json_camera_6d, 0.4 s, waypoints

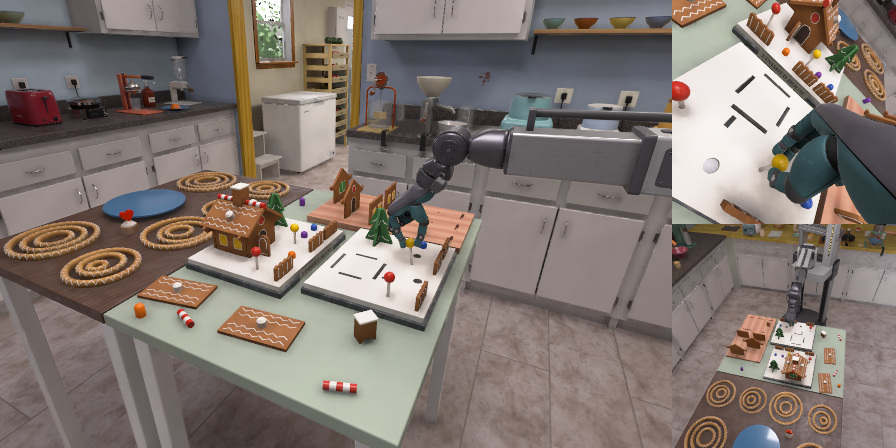R 164 38 854, 20 92 34, -88 1 48, 15, tips 15 30 122, 24 60 122, 6 61 123, -8 29 64, -17 31 57. Base. Camera 452, 1 -91 -41
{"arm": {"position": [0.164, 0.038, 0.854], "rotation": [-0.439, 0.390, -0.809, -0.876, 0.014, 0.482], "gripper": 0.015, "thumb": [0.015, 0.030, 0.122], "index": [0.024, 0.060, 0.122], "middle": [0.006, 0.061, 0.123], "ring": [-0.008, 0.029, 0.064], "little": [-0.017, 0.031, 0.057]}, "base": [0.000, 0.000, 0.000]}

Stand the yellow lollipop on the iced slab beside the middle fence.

{"arm": {"position": [0.166, 0.039, 0.853], "rotation": [-0.440, 0.392, -0.808, -0.880, -0.009, 0.475], "gripper": 0.000, "thumb": [0.016, 0.041, 0.119], "index": [0.023, 0.056, 0.121], "middle": [0.006, 0.056, 0.121], "ring": [-0.008, 0.029, 0.063], "little": [-0.017, 0.031, 0.057]}, "base": [0.000, 0.000, 0.000]}
